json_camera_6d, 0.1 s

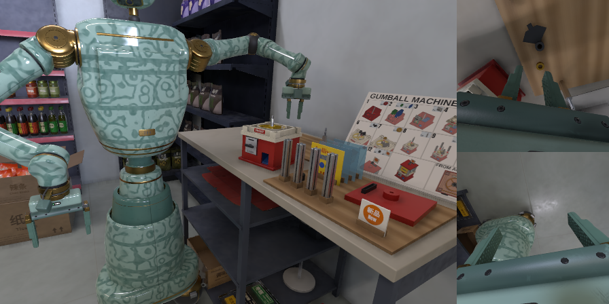R -448 226 714, -3 96 29, -86 13 -50, 110. L 279 -154 1126, -4 96 29, 100 5 -4, 34. Base. Camera 1143, 3 -96 -29
{"right": {"position": [-0.448, 0.226, 0.714], "rotation": [0.515, 0.264, -0.815, -0.857, 0.128, -0.500], "gripper": 0.110}, "left": {"position": [0.279, -0.154, 1.126], "rotation": [0.049, -0.283, 0.958, 0.998, 0.052, -0.036], "gripper": 0.034}, "base": [0.000, 0.000, 0.000]}

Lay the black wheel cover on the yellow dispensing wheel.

{"right": {"position": [-0.448, 0.226, 0.714], "rotation": [0.515, 0.264, -0.815, -0.857, 0.127, -0.500], "gripper": 0.110}, "left": {"position": [0.289, -0.117, 1.154], "rotation": [-0.125, -0.295, 0.947, 0.992, -0.007, 0.129], "gripper": 0.034}, "base": [0.000, 0.000, 0.000]}
